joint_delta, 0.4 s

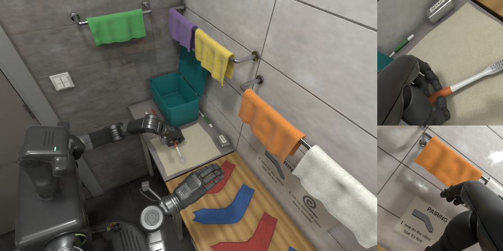R joints 89 60 -59 138 -163 70 -108, 532 -172 1092, 81 14 -57, 56 8 82, 96, tips 15 -12 123, 21 106 124, 4 106 125, -13 107 122, -28 104 102. L joints 63 33 -36 111 36 -102 42, 558 184 861, 0 0 -100, -100 -1 0, 2, tips 17 -34 106, 19 -57 108, 6 -44 64, -10 -43 57, -22 -41 53. Torso joints 171. Base. Camera 310 -476 1755, 30 61 -73, 90 -44 0

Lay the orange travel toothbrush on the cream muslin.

R500500500500500500500500 L489503499503495509501498t500496498i500503499m500500500r500500500l500500500
